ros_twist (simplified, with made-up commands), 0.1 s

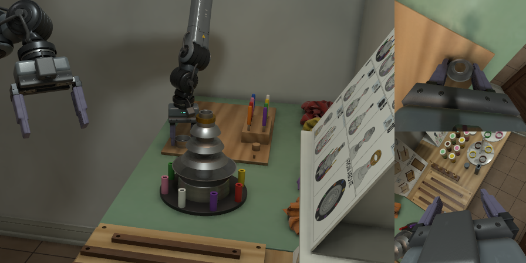R 371 -335 1197, 56 -32 -77, -50 -87 0, 94. L 210 353 869, 0 -1 -100, -81 -58 0, 54. Camera 1033 -952 1561, -47 79 -39, 86 52 2

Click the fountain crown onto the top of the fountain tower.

right_twist: {linear: {x: 0.000, y: 0.000, z: 0.000}, angular: {x: 0.00, y: 0.00, z: 0.00}}
right_gripper: {position: 0.094}
left_twist: {linear: {x: 0.001, y: 0.000, z: 0.045}, angular: {x: 0.00, y: 0.00, z: 0.00}}
left_gripper: {position: 0.044}
